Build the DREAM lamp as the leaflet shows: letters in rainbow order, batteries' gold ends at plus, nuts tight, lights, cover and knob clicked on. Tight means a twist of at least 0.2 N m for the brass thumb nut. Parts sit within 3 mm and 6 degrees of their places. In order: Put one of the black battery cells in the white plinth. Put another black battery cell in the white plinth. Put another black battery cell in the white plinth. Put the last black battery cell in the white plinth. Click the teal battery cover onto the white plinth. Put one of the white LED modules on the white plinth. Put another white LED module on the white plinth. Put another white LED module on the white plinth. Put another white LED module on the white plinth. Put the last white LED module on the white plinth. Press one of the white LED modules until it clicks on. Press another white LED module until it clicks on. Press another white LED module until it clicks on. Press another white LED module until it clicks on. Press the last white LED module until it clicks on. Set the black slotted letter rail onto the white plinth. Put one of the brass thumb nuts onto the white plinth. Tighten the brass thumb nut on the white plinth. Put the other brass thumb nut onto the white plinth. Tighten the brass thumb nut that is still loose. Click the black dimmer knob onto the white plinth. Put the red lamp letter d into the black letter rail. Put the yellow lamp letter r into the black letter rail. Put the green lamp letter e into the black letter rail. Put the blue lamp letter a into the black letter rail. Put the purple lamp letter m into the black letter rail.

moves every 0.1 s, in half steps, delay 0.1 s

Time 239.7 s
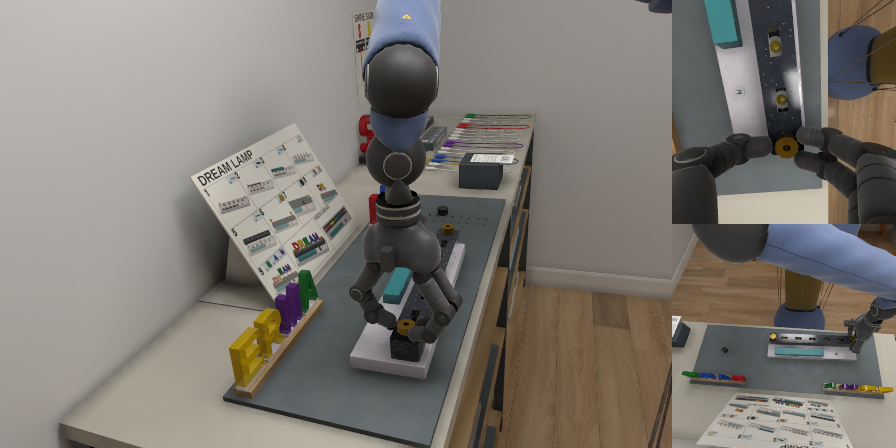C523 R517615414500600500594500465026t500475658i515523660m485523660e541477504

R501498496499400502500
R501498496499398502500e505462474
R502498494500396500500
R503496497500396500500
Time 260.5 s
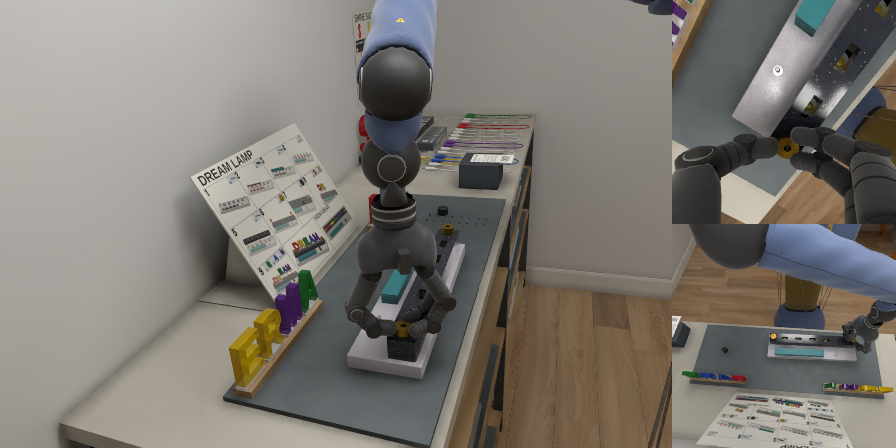C523 R515616414500600500600500502012t500483658i515517659m485518659e540482507

R504494501502582501500
R502494501500584500500
R502494501500584500500
R502494499502584501500
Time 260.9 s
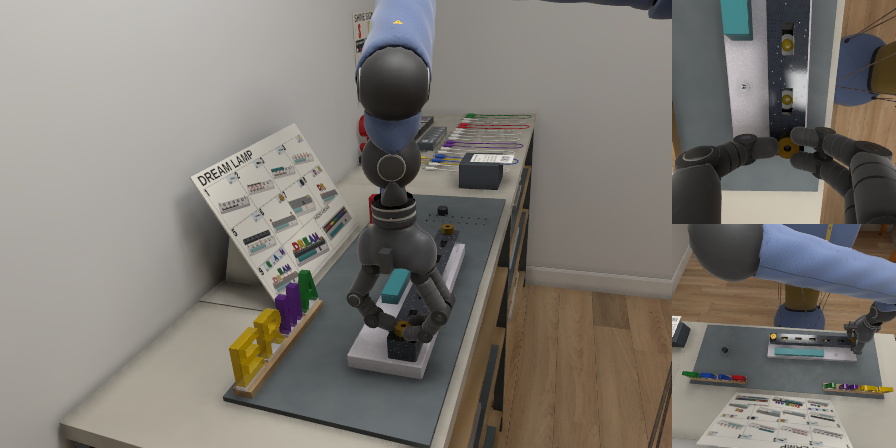C523 R515616415500600500583499444012t500483658i515517659m485518659e540489511

R502494499502584501500e499508502
R502494499502586501500e501482496
R502494499500590500500e502492501
R503494497500592500500
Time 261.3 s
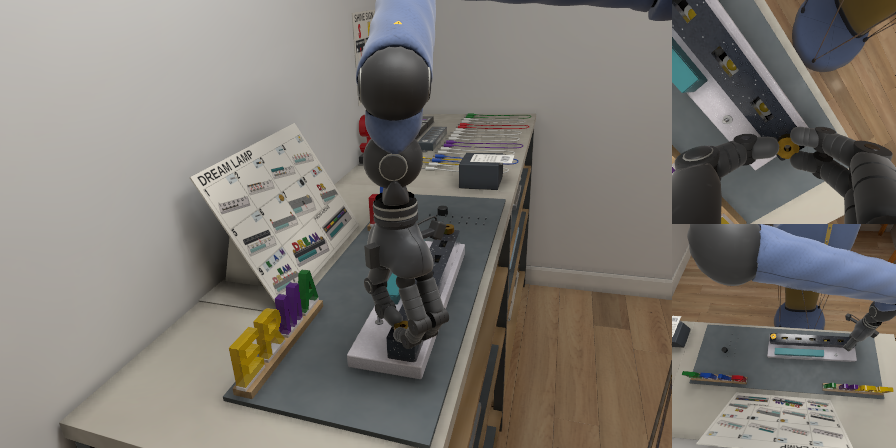C523 R516616415500600500541500409012t500483658i515517659m485518659e540489511

R501494496500590500500e500500500
R501494496501584498500e500482492
R501494496502574499500
R503494497500566500500
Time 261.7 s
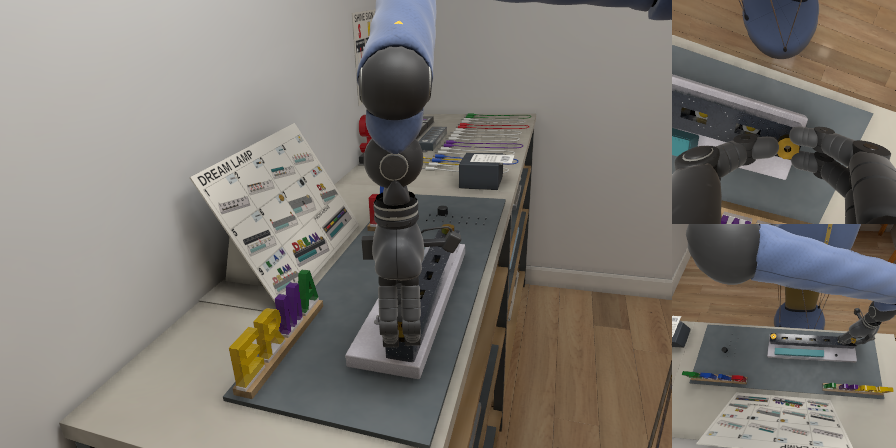C523 R516616415500600500479500402013t500483658i515515659m485520660e540488511

R503494497500558500500i500488492m500479489
R502494499501546498500e500498500
R502494499501526498500t500522486i500490494m500476488
hold
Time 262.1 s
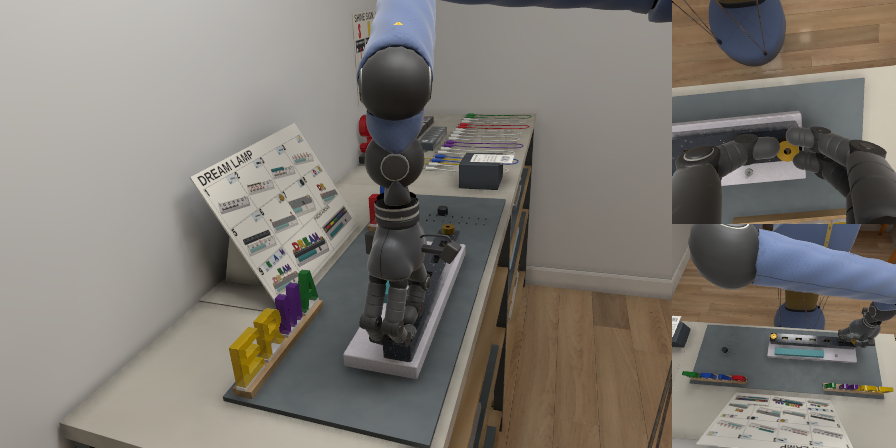C523 R516616415500600500444500417010t500484658i515511658m485521660e540490511

hold
hold
Rt500520487i500491495
hold
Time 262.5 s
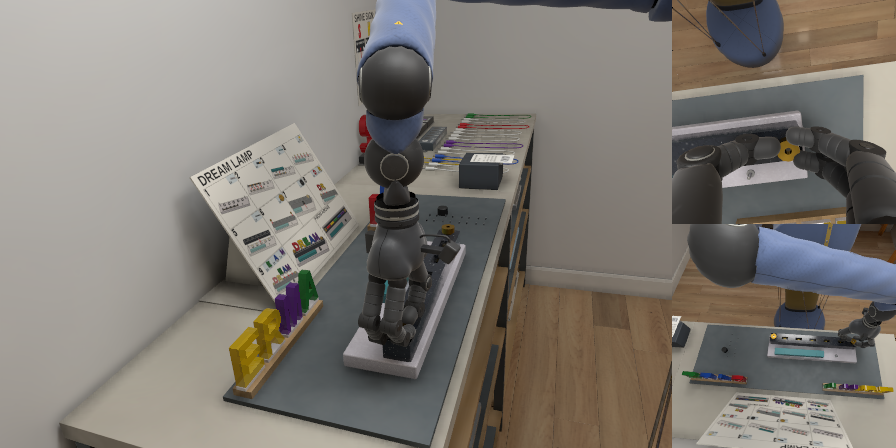C523 R516616415500600500444500417010t500484658i515512659m485522660e540490511

hold
Rt500519487i500492495m500476488
R502494499500504500500
R502494499500514500500t500518488i500493496e501498498
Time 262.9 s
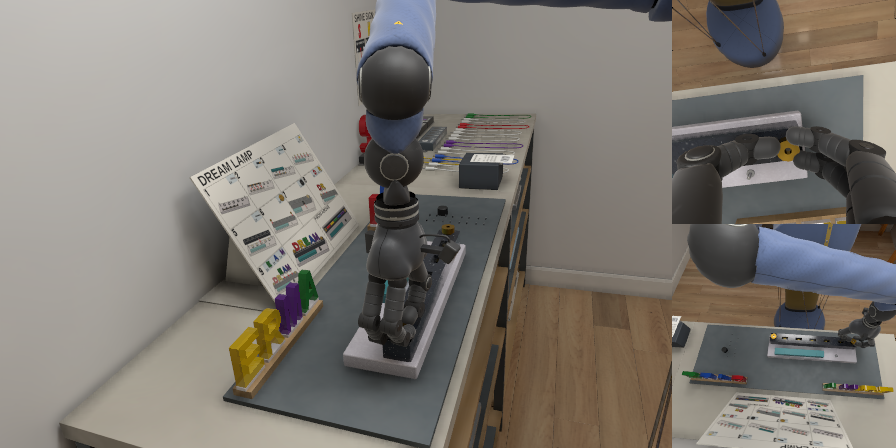C523 R516616415500600499443500418010t500484658i515512659m485522660e540490512

R502496499502526501500m500477488
R502496499502532501500
R502496499501534498500
R501496498501524498500
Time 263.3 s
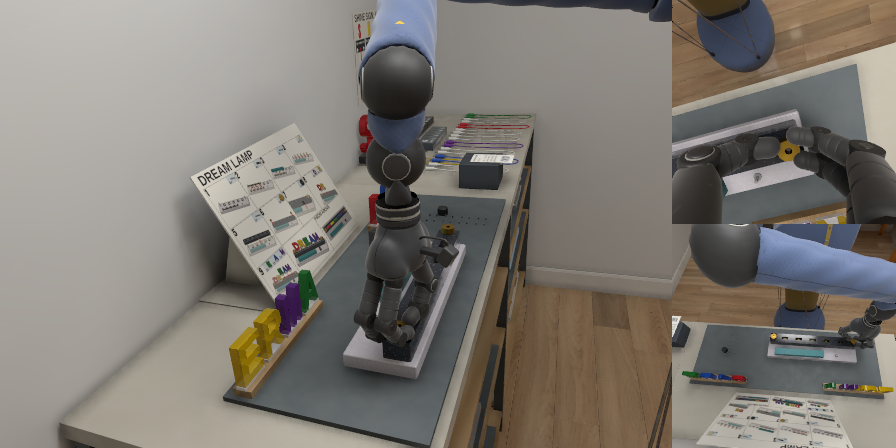C523 R516616415500600500428500430010t500484658i515511659m485523661e540491511

R500496500500512500500
R500496500
hold
hold
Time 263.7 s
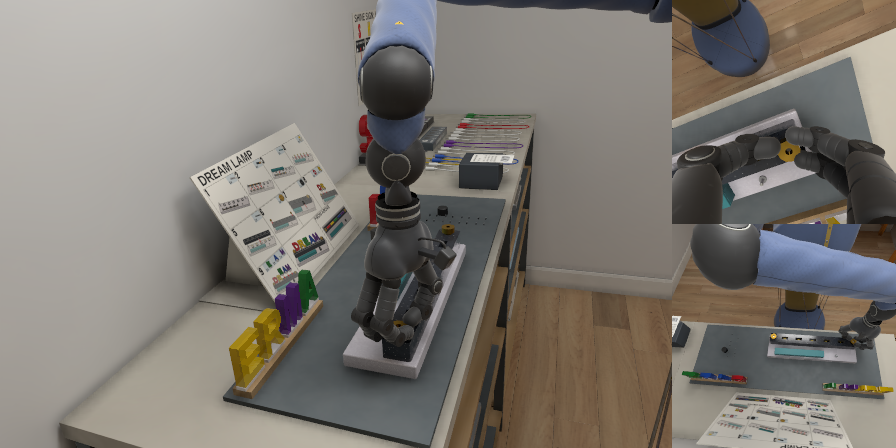C523 R516616415500600500426500433010t500484658i515511659m485523661e540492511

R500496500498514499500
R500496500498526499500t500517489i500495497m500475487e502494501
R500496500500534500500e502470492
R502496501500534500500
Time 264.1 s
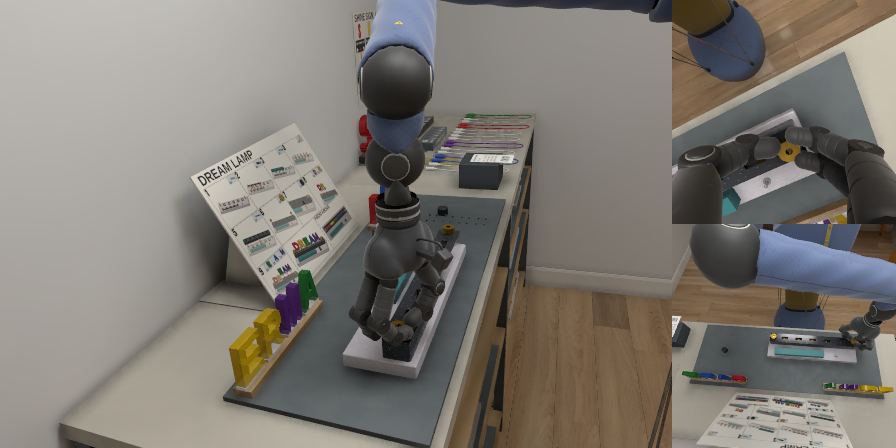C523 R516616414500600500419500442010t500485658i515510659m485523661e540491511

R502496501500524500500e502496507
R502496501498512499500t500516490i500498498m500477489
Rt500515490
Ri500500499
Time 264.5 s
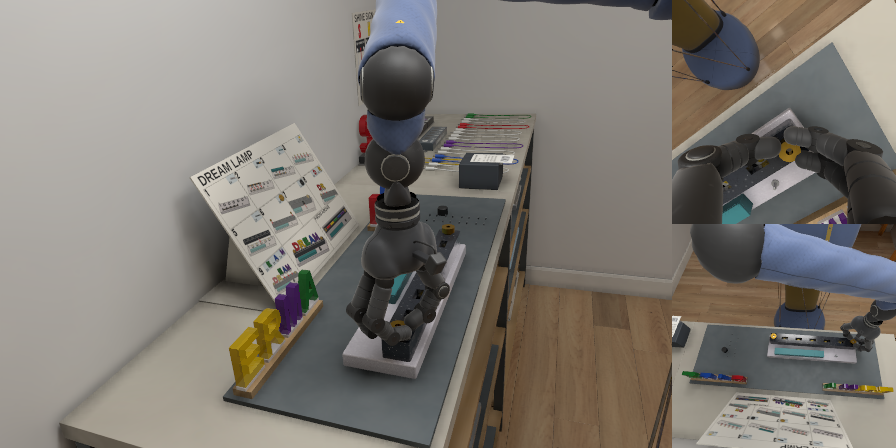C523 R516616414500600501412501453009t500485658i515509659m485524661e540488509

Rt500512492m500479490
Rt500505497m500490497
Rt500499500i500501500m500499500
Rt500498500i500502500m500501500
Rt500496500i500503500m500502500
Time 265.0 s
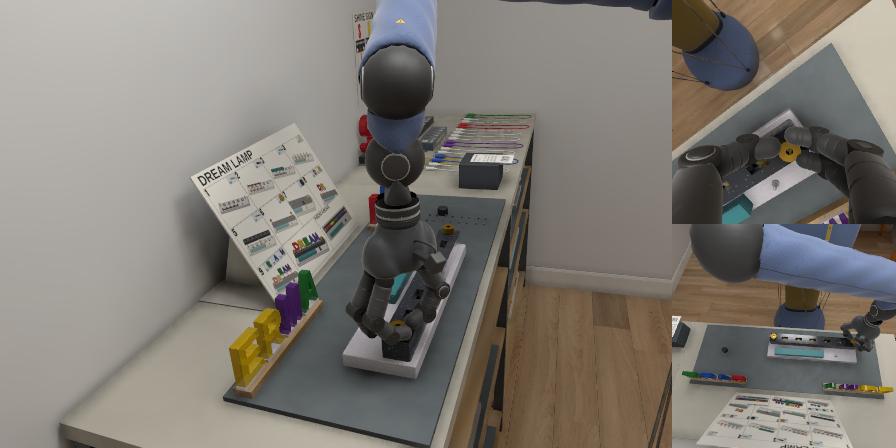C523 R516616414500600500411500454012t500484658i515511659m485526662e540488510

Rt500496500i500504500m500503500
Rt500493500i500513500m500504499
Rt500494500i500514500m500503498
Ri500514500m500501498
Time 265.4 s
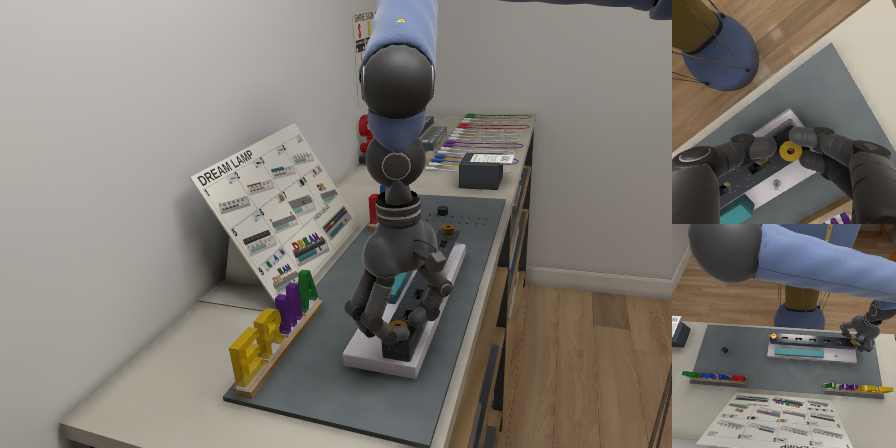C523 R517616415500600500411500454026t500477658i515521659m485530661e540488510

Ri500509500m500497499
Rt500499501i500501501m500495500
Ri500497501m500494500
Ri500495500
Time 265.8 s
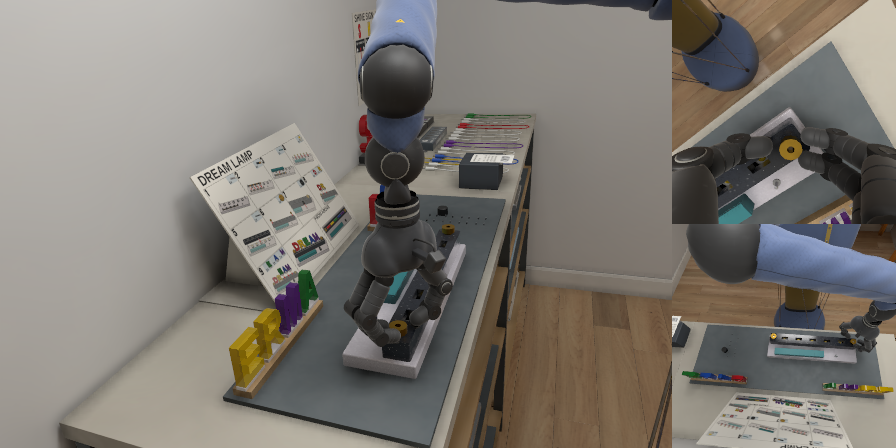C523 R516616415500600500411500454029t500475659i515527660m485527660e540488511

Ri500497500m500496500
Rm500496500
Rm500495499
R502484499
R502464499
R502456499m500495498
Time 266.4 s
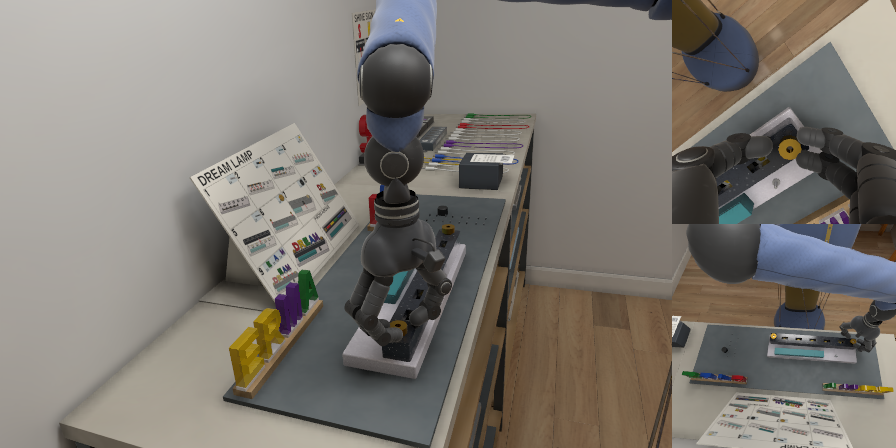C523 R516615415500600500411500454027t500475659i515524660m485525661e540488511

R502460499m500497499
R501474498m500501500
hold
hold
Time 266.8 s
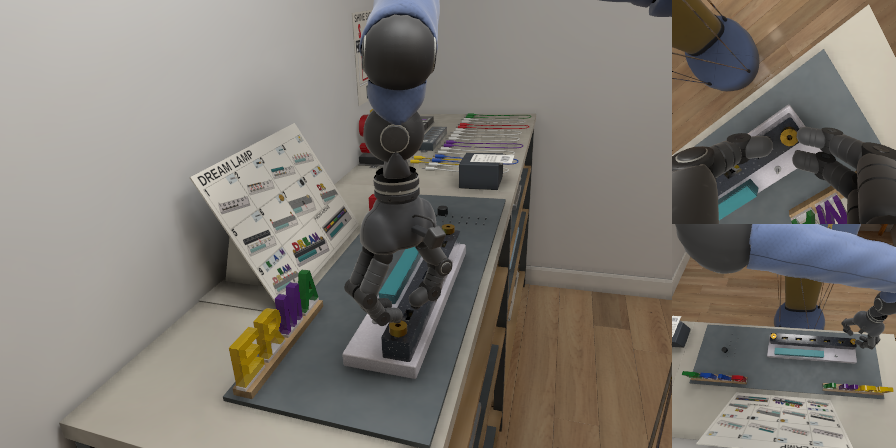C523 R516607415500600500411500454025t500475659i515524660m485522660e542483512

hold
Rm500501500
Rt500498501i500501502m500502502
Rt500487511i500512511m500513511
Rt500465520i500535520m500536520
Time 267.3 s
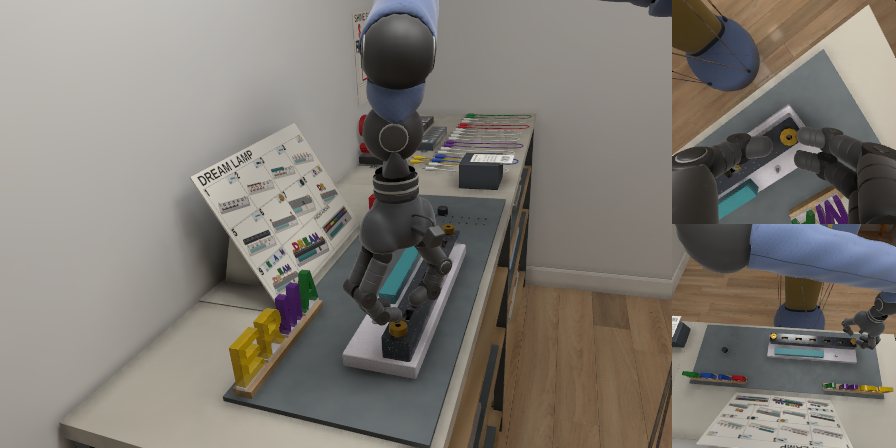C523 R516607415500600500411500454028t500474660i515525661m485524661e542483512

Rt500445516i500554516m500555516
Rt500453507i500547507m500548507
Rt500469498
Rt500485497i500515497m500515497
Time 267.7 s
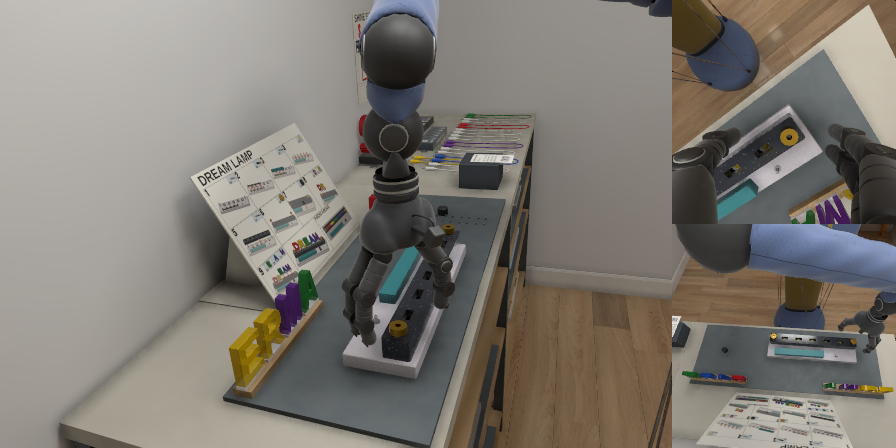C523 R516607415500600500411500454139t500418679i515580680m485580680e542483512

hold
hold
hold
R503484503t500507500i500493500m500493500e505486505
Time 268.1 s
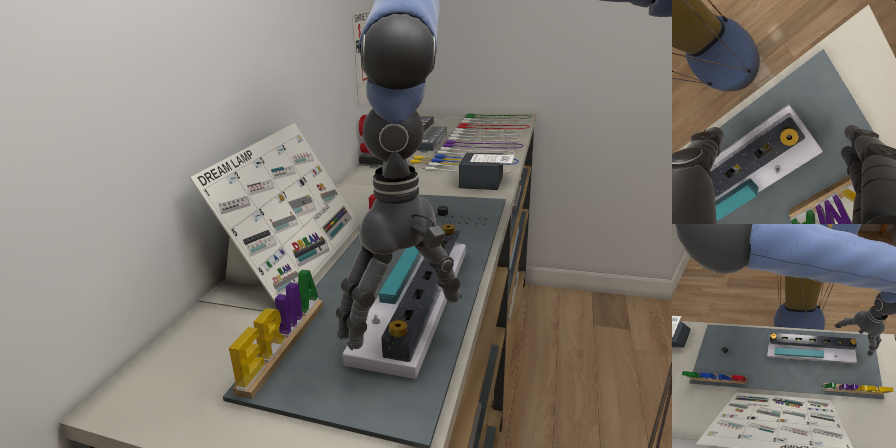C523 R516607415500600500411500454153t500408677i515590678m485590678e542483512

R506472514t500512500i500488500m500488500
R512466539t500511500i500488500m500488500
R520470562t500509500i500489500m500489500
R524476576500502500500t500507500i500489500m500489500
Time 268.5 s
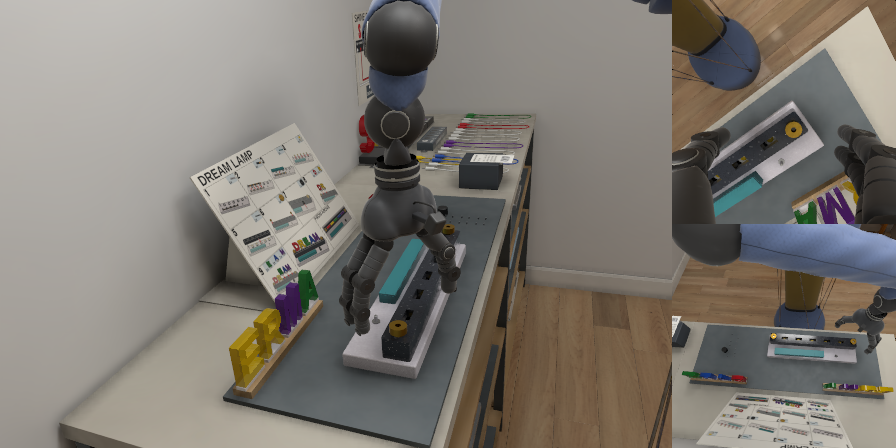C523 R518602421500600500411500454134t500420677i515577678m485577678e546478520

R526484578t500506500i500489500m500489500e539484575
R524488577t500506500i500489500m500489500
R524490577t500507500i500489500m500489500
R524492577t500508500i500489500m500489500
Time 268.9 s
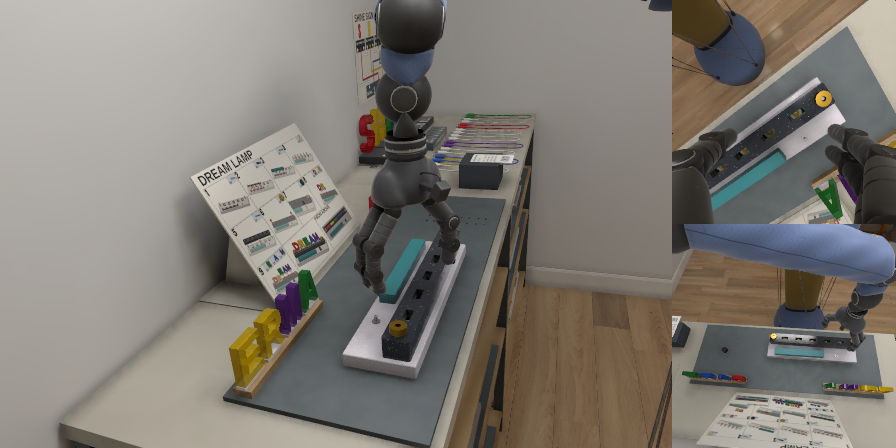C523 R523599438500600499411499455113t500429677i515563678m485564678e555475536

R526494578t500508500i500489500m500489500e547494569
R526496578502502499500t500509500i500489500m500488500e547494568
R526498578t500509500i500488500m500488500e549498568
R526498578t500509500i500488500m500488500e553504571
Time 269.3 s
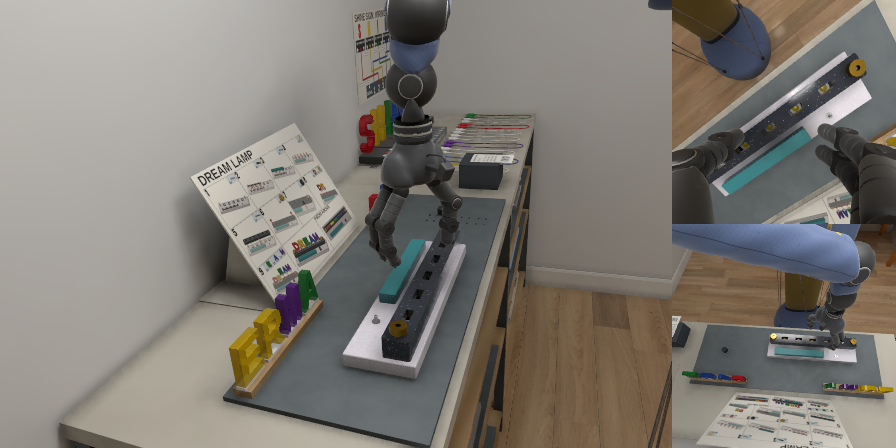C523 R529598455500600500410500456089t500439677i515550678m485550678e565474551

R524498577500502500500t500509500i500488500m500488500e558502568
R524500577t500509500i500488500m500488500e560502567
R523500579t500511500i500487500m500488500e561504563
R524502577t500512500i500488500m500488500e562506561
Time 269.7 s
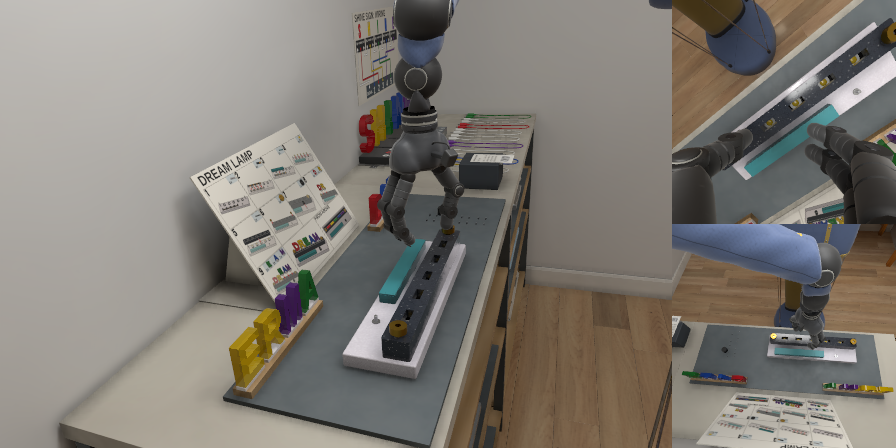C523 R534598473500600499410500456063t500450677i515536678m485536678e578474565

R526502578t500512500i500494500m500494500e564508560
R526502578502502499500t500513500i500495500m500495500e565510558
R524504577t500513500e565512556
R524504577t500505499i500495499m500495499e570510555
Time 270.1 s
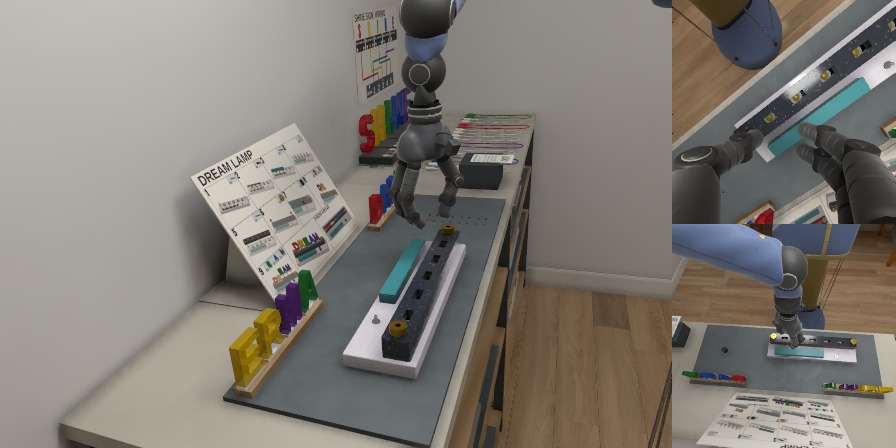C523 R539599490500600499410500457039t500466677i515526678m485527678e592476578

R526504578t500514495i500488496m500487496e571510551
R526506578502502501500t500504500i500501500m500500499e573512550
R524506577i500504501m500503501e572514546
R523506579t500497502e575514544
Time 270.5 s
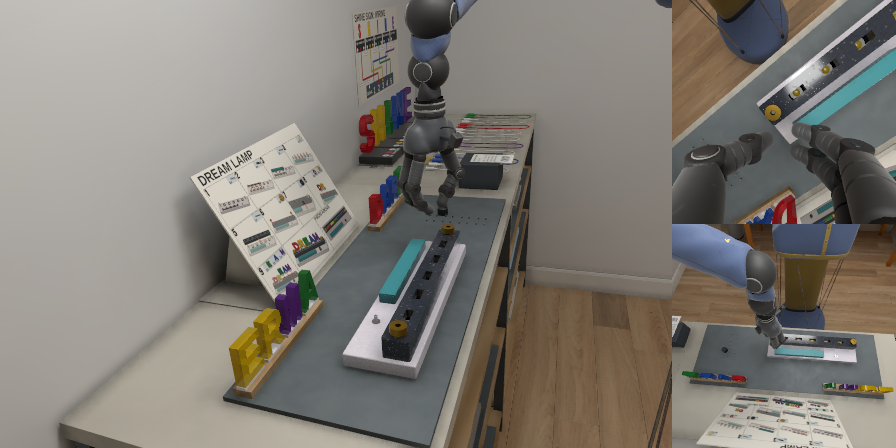C523 R544601507500600500409500458022t500476676i515521677m485520676e607478588

R524506577m500503501e575516542
R524508577e573516537
R526510578500502500500e574518533
R524512577e572520531
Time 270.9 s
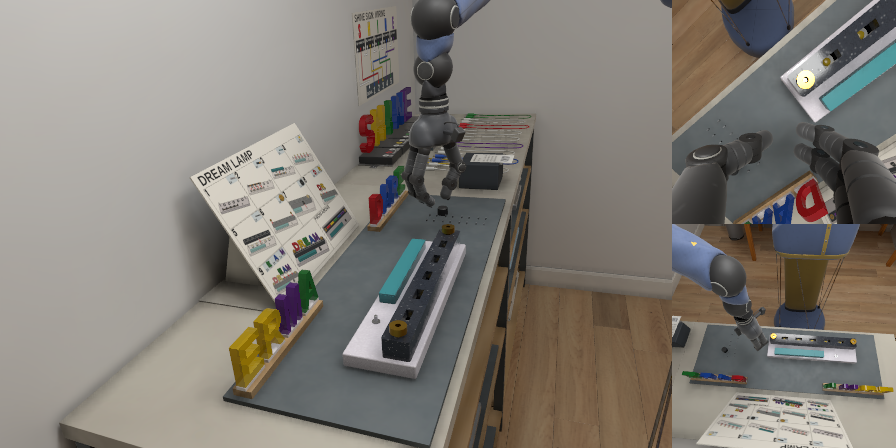C523 R549603525500600500409500458029t500474677i515525678m485525678e623481596

R524512577e571520528
R524514576
R524514576
R524518576502502499500
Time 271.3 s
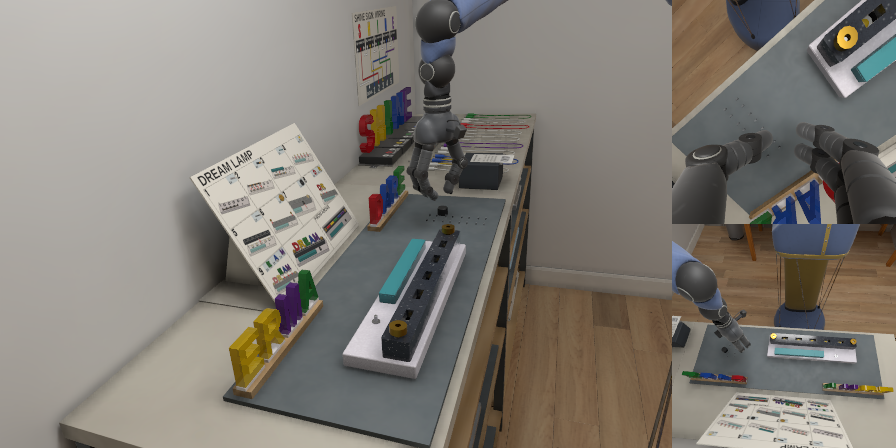C523 R554607542500600499409499459029t500474677i515525678m485525678e638485602

R523522573e557520518
R520528568e548518514
R518530559
R514528537
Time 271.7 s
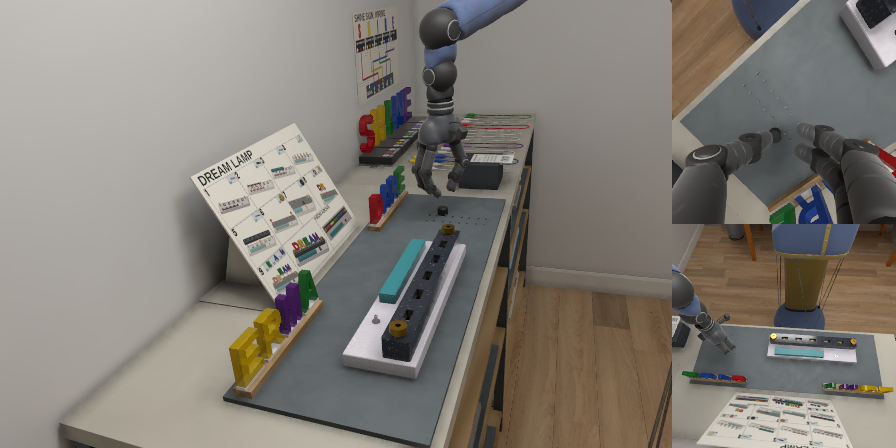C523 R559613558501600499409500459029t500474677i515525678m485525678e648489605

R508522517
R501512502
R501504498
R501500496
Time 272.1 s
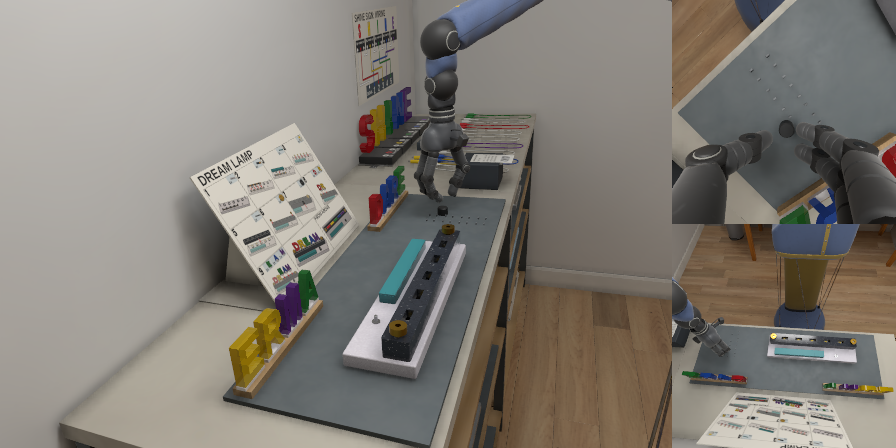C523 R560617562501600500409500459029t500474677i515525678m485525678e649491605

hold
hold
hold
hold
R499506496
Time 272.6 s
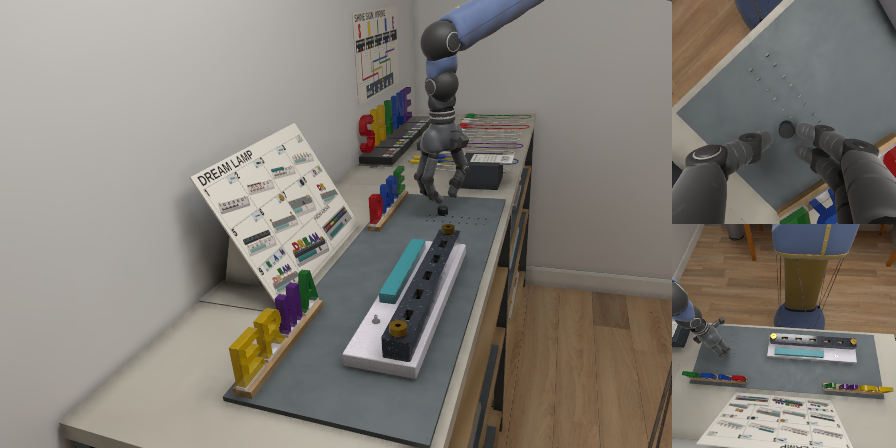C523 R560617562501600500409500459029t500474677i515525678m485525678e649491605

R499516496501502502500
R499528496
R501534498
R501528498e494510500
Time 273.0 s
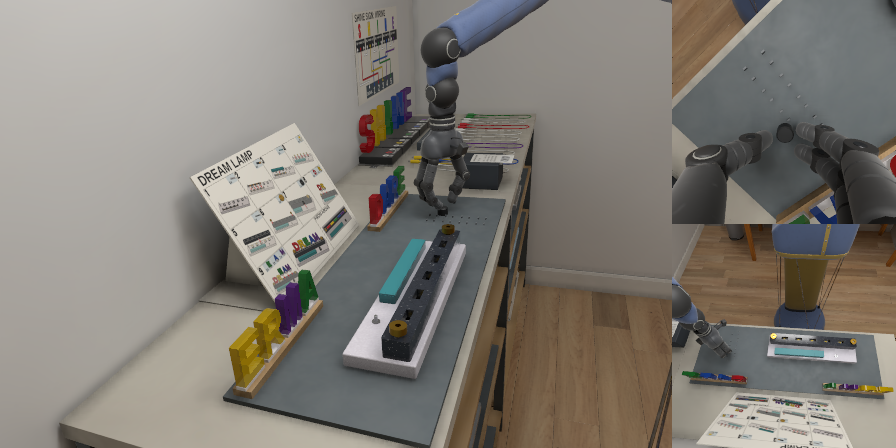C523 R560622561500600500408500460029t500474677i515525678m485525678e648493605

R501516496
R501504496
hold
Rt500505500i500496500m500496500
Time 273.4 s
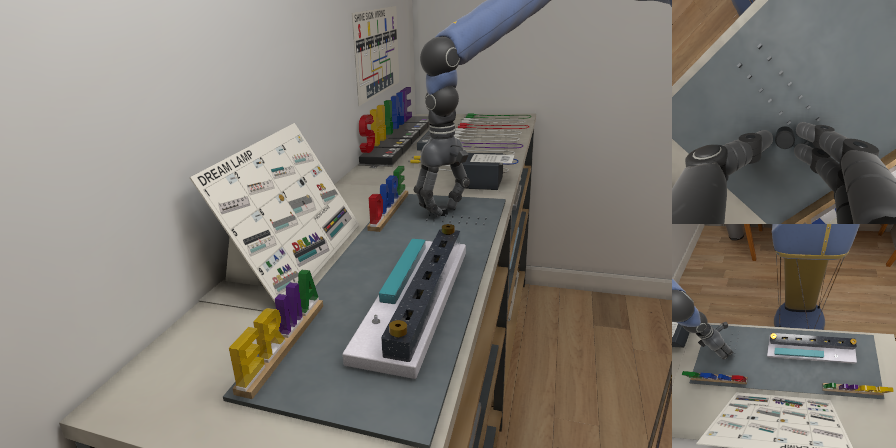C523 R560626562500600500408500460029t500474677i515525678m485525678e647494605

Ri500495500m500495500
Rt500505500i500495500m500495500
Rt500505500i500495500m500495500
Rt500501500i500499500m500499500
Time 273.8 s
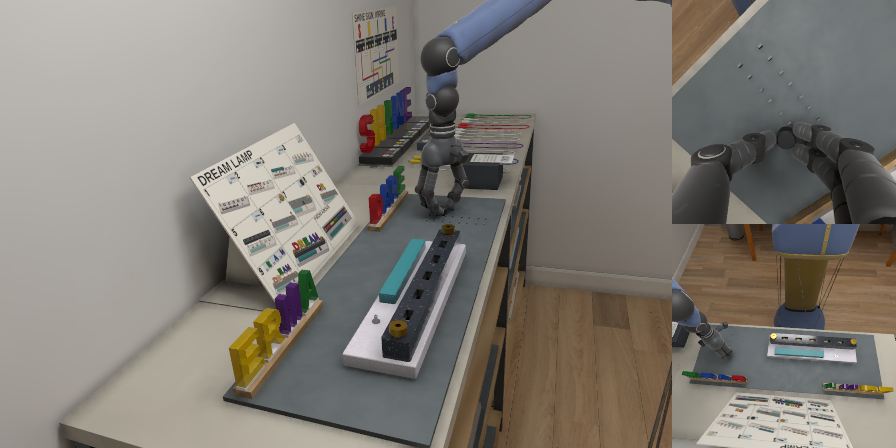C523 R560626562500600500408500460018t500479677i515520678m485520678e647494605

Rt500513494i500490496m500491496
Rt500525488i500481492m500482492
Rt500528486i500478491m500479491
Ri500478491
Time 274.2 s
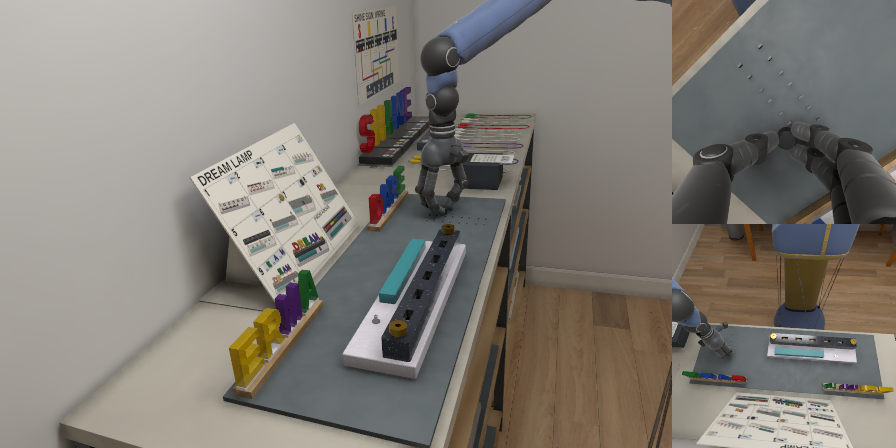C523 R560626562500600500408500460013t500483675i515518677m485518677e647494605

Rm500479491
hold
R501494496t500525488i500479491
R501480496
R500460494500498500500
R493428479500496500500t500524488m500480492
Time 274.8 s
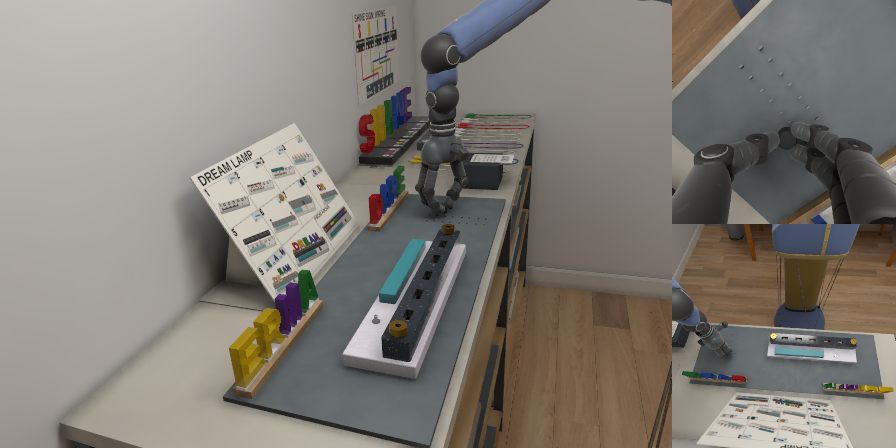C523 R560622561500600500409500460013t500483675i515518677m485518677e648493605

R486404461500494500500e488458490
R475402435501490498500e465448486
R465414411501486498500e440450479
R458434392501482498500e418458473
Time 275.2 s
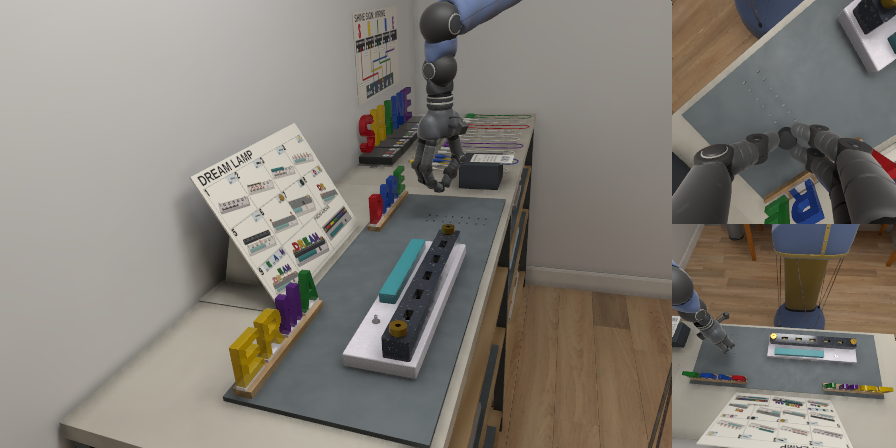C523 R555603549499600500412499453013t500483675i515518677m485518677e641483602

R456450385500480500500e410462466
R455466381498480499500e401468459
R453476379498480499500e397474454
R456484377498480499500e393484447
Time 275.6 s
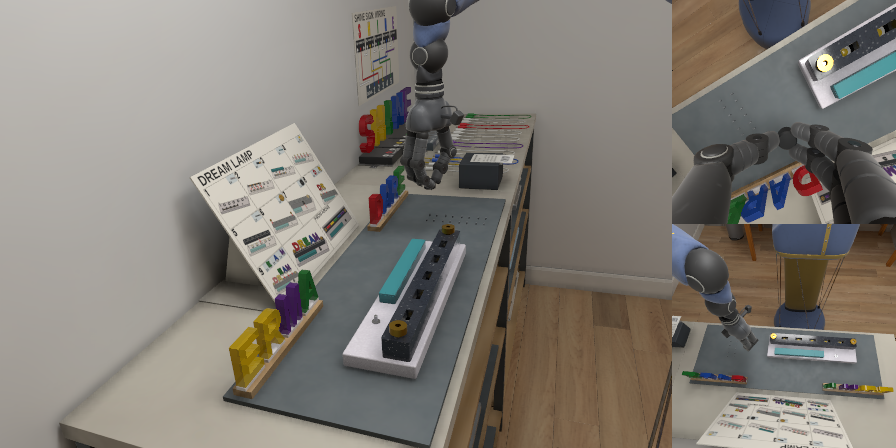C523 R545596524500600500419500441013t500483675i515518677m485518677e619475593

R455490375498480499500e394486443
R454498377498480499500e393492436
R454502377500478500500e392500432
R454508377499478502500e397508429
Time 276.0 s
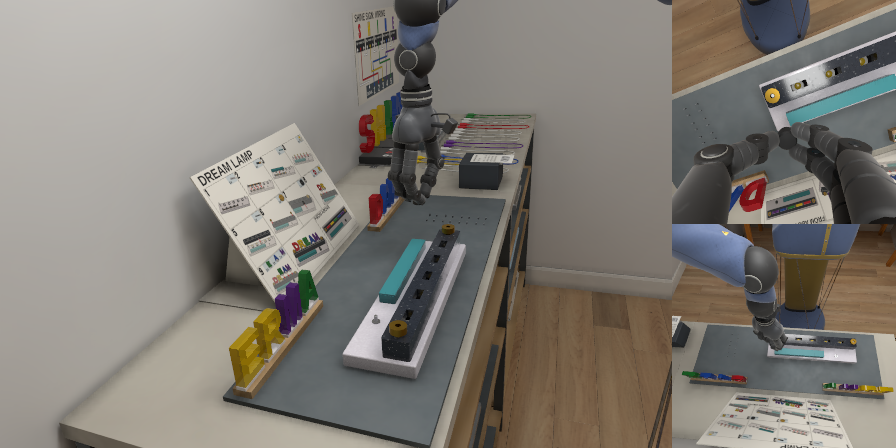C523 R536595501500600500428501431013t500483675i515518677m485518677e600472582

R454510377498480501500e402506422
R455516379498480501500e406510419
R453518379499480502500e408514414
R455522379499480502500e412518408
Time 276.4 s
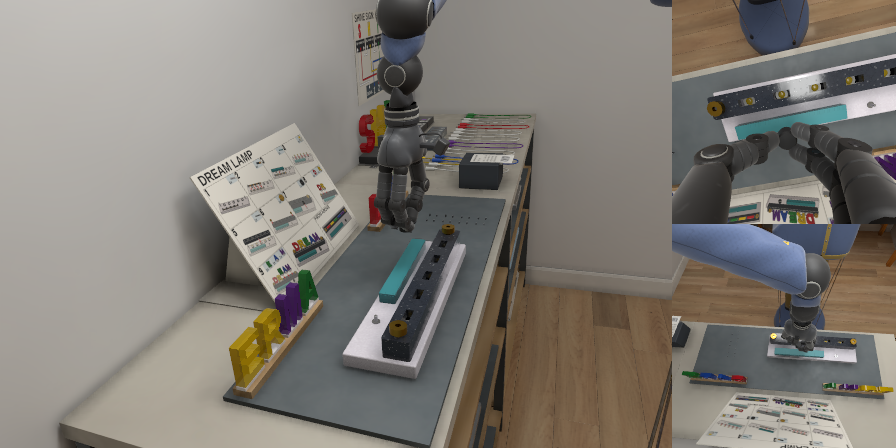C523 R524599473500600500441500419013t500483675i515518677m485518677e572473559

R455526379498480501500e418526408
R455530381498480501500e423530405
R458534386499480502500e428532403
R464536400499484502500e442534419
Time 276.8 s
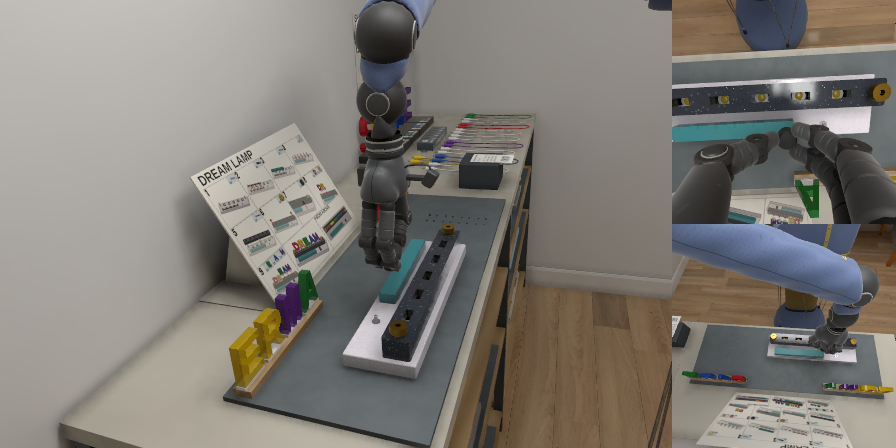C523 R515605450500600500452500412013t500483675i515518677m485518677e558476543

R472536421499488502500e456534435
R483530451499492502500e474526461
R492522477
R498514491
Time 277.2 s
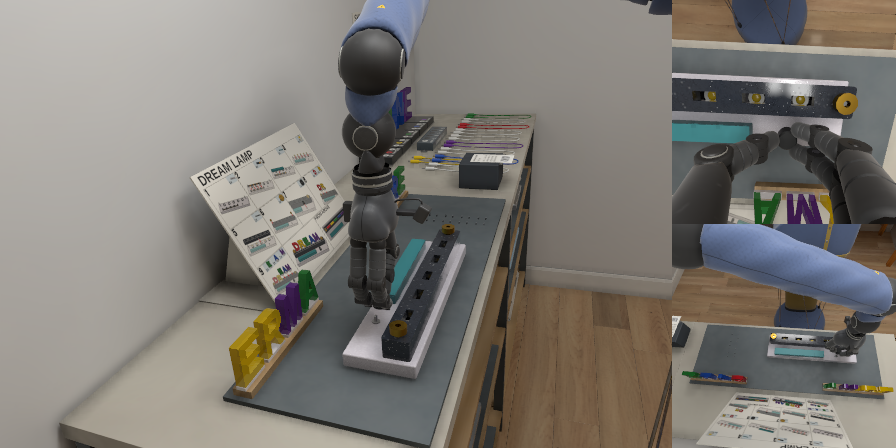C523 R509612436500600500459500409013t500483675i515518677m485518677e548482527

R501508496
hold
hold
hold
hold
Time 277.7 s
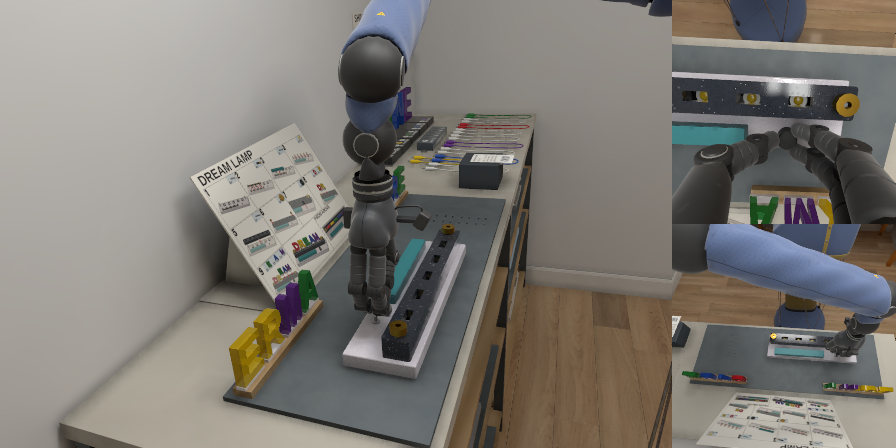C523 R509614436500600500459500409013t500483675i515518677m485518677e547484526

hold
R498500501496500501500
R494504507
R493506509496500501500
R493506504496498501500
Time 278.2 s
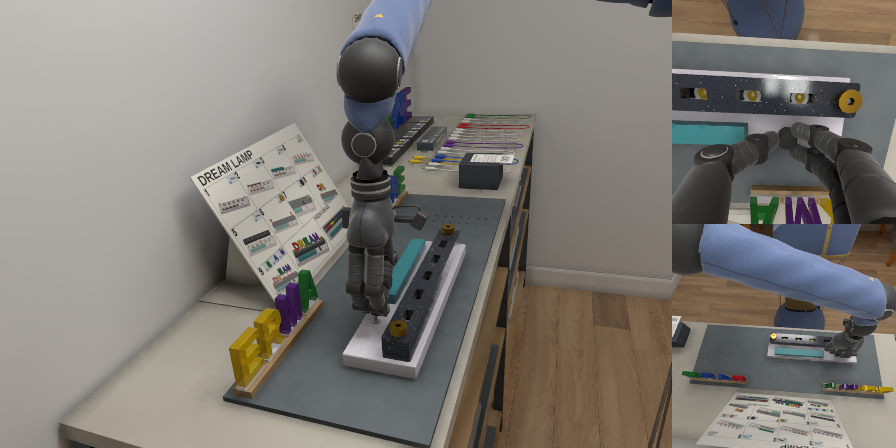C523 R508615437499600498459498409013t500483675i515518677m485518677e548485528

R496508501496500501500
R499508498
R501510498t500523489
R501510498
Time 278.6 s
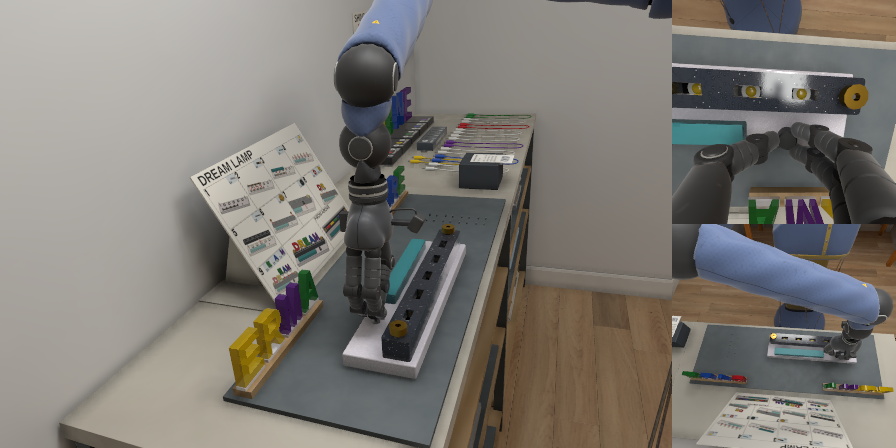C523 R507617437499600495459495409013t500483675i515518677m485518677e549487531

hold
hold
hold
R501510496
R501522498
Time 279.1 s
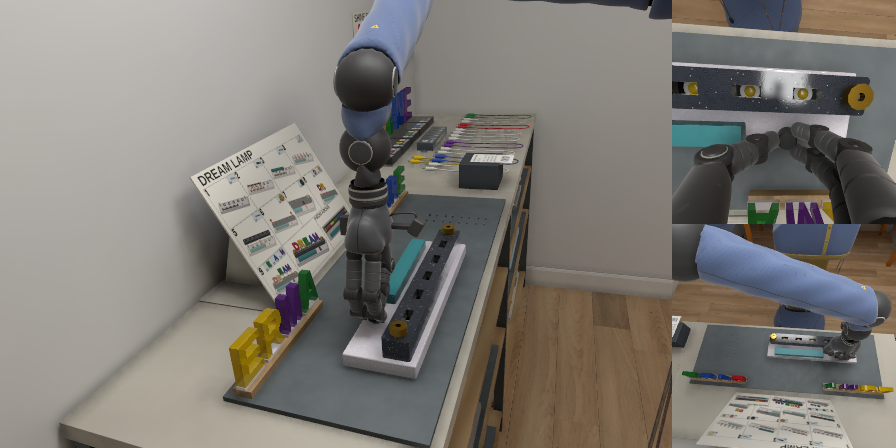C523 R507618438499600495459495409013t500483675i515518677m485518677e548489531

R501528498
R502534499t500525487e495522496
R502534499t500527486i500479491m500479491
R501530498t500530484i500476490m500477490
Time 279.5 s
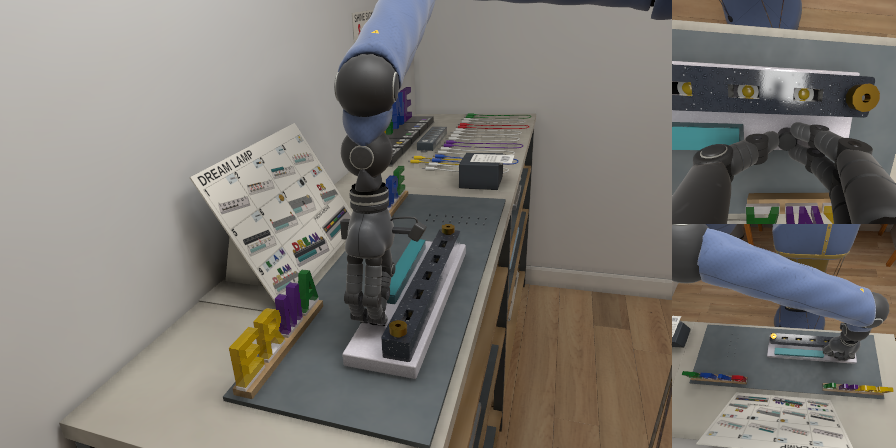C523 R507620437498600495459495409012t500483674i515518676m485517676e548489531

R501518498t500531483i500475489m500475489
R501508498i500474489
R501498498
R501490498
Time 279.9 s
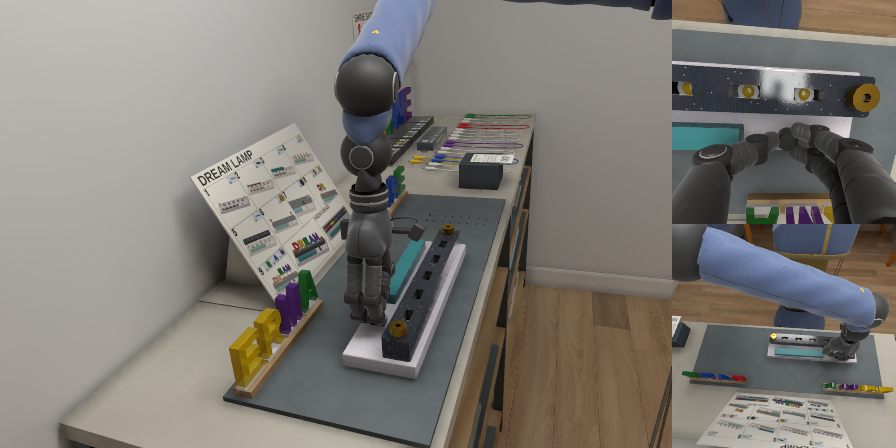C523 R507620437499600495460495409011t500484674i515518676m485517676e548489531

R501488498
hold
hold
R501492498t500517493i500486495m500487495
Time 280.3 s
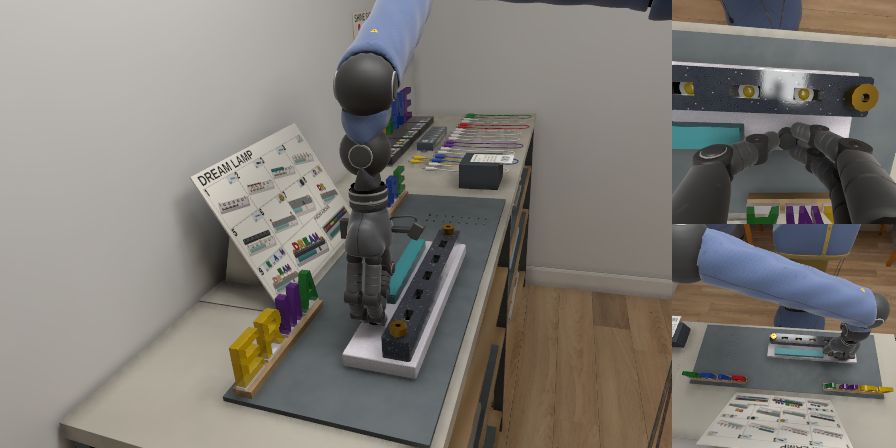C523 R507619438499600495459495409012t500483674i515518677m485517676e548489531

R501494498t500500499i500499500m500499500
Rt500499500i500501500m500501500
R501496498t500498500i500502500m500502500
Rt500498499i500502499m500502499
hold
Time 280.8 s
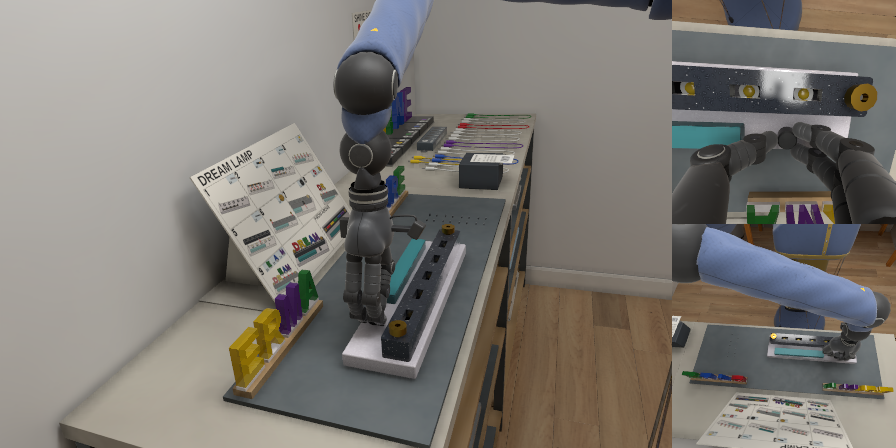C523 R507619438499600495459495409019t500480674i515521677m485521677e548489531

Ri500501499
hold
R502496499t500495503i500502501m500503502
R502482499t500499502i500499501m500501501
R502462499t500505499i500495499m500496499
R501428502500502500500t500499501i500500501m500501501e514452508
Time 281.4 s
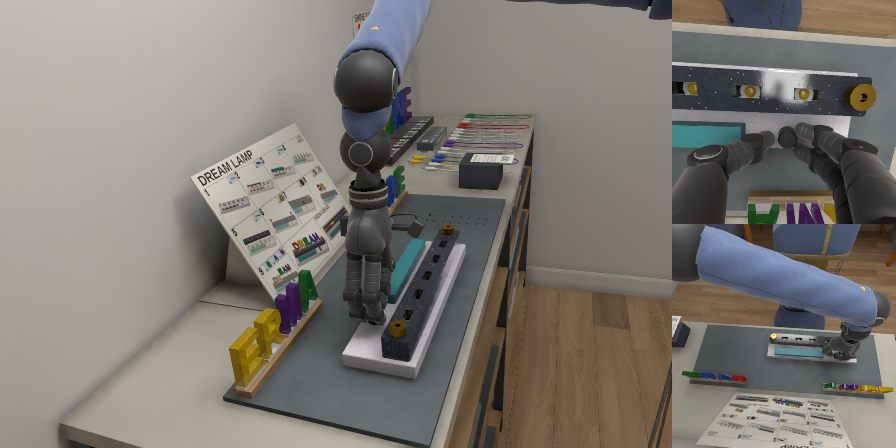C523 R507617438499600495459495409023t500477676i515522678m485522678e549486532

R502400509500504500500t500497501i500502501m500502501e523430513
R502382521502510501500
R504382538502516499500
R504388557501524498500
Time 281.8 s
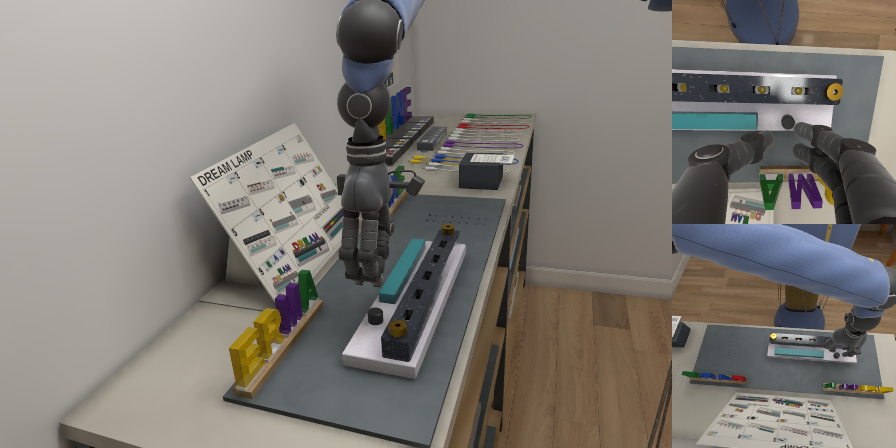C523 R508599440498600496456495410024t500476676i515523678m485523678e554475534

R506400574501530498500e558446558
R507420593501538498500e564456566
R507438606503544497500e568464569
R511462615503548497500e574456563
